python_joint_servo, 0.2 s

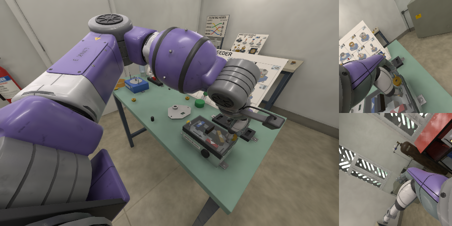R joints 51 118 30 134 -120 74 -5, 453 -297 496, 96 27 5, 28 -95 -11, 96, tips 15 -12 123, 21 106 124, 4 106 125, -13 107 122. L joints 151 49 -113 129 66 -70 85, 488 125 92, -1 0 -100, -100 3 1, 33, tips 15 -22 124, 24 -71 125, 7 -70 125, -10 -40 66. Torso joints 333. Base. Head 49 37. Camera 168 66 376, 52 60 -61, 76 -65 0
right.servo_j([0.891, 2.057, 0.528, 2.338, -2.103, 1.298, -0.092])
right.gripper.move(0.096)
right.move_thumb(0.015, -0.012, 0.123)
right.move_index(0.021, 0.106, 0.124)
right.move_middle(0.004, 0.106, 0.125)
right.move_ring(-0.013, 0.107, 0.122)
left.servo_j([2.637, 0.849, -1.980, 2.257, 1.150, -1.225, 1.476])
left.gripper.move(0.033)
left.move_thumb(0.015, -0.022, 0.124)
left.move_index(0.024, -0.071, 0.125)
left.move_middle(0.007, -0.070, 0.125)
left.move_ring(-0.010, -0.040, 0.066)
torso.move(0.333)
base.move(0.000, 0.000, 0.000)
head.move(0.863, 0.654)

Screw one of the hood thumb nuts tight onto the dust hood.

right.servo_j([0.891, 2.057, 0.529, 2.337, -2.102, 1.297, -0.093])
left.servo_j([2.620, 0.666, -1.953, 2.198, 1.220, -1.533, 1.968])
left.move_index(0.023, -0.071, 0.126)
